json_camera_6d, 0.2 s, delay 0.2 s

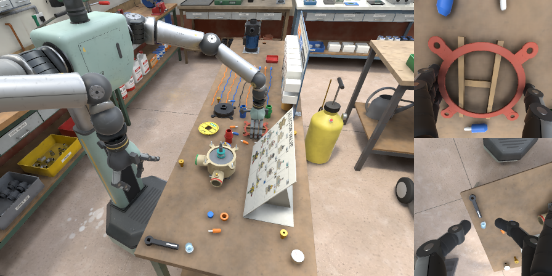R -233 130 732, 6 75 65, 46 -60 65, 36, tips 0 -28 145, 23 99 133, 0 26 147, -23 101 131. L 277 -55 1325, 5 75 65, 19 -65 74, 126, tips 0 72 146, 23 -72 147, 0 -75 146, -23 -72 147. Base. Camera 857, -5 -76 -65
{"right": {"position": [-0.233, 0.130, 0.732], "rotation": [-0.887, -0.264, 0.380, 0.459, -0.601, 0.654], "gripper": 0.036, "thumb": [0.000, -0.028, 0.145], "index": [0.023, 0.099, 0.133], "middle": [0.000, 0.026, 0.147], "ring": [-0.023, 0.101, 0.131]}, "left": {"position": [0.277, -0.055, 1.325], "rotation": [-0.981, -0.085, 0.176, 0.188, -0.651, 0.735], "gripper": 0.126, "thumb": [0.000, 0.072, 0.146], "index": [0.023, -0.072, 0.147], "middle": [0.000, -0.075, 0.146], "ring": [-0.023, -0.072, 0.147]}, "base": [0.000, 0.000, 0.000]}

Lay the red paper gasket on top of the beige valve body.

{"right": {"position": [-0.232, 0.130, 0.732], "rotation": [-0.887, -0.264, 0.379, 0.459, -0.601, 0.654], "gripper": 0.036, "thumb": [0.000, -0.028, 0.145], "index": [0.023, 0.103, 0.129], "middle": [0.000, 0.027, 0.147], "ring": [-0.023, 0.103, 0.129]}, "left": {"position": [0.277, -0.057, 1.323], "rotation": [-0.981, -0.086, 0.176, 0.189, -0.651, 0.735], "gripper": 0.114, "thumb": [0.000, 0.065, 0.149], "index": [0.023, -0.068, 0.148], "middle": [0.000, -0.068, 0.149], "ring": [-0.023, -0.068, 0.149]}, "base": [0.000, 0.000, 0.000]}
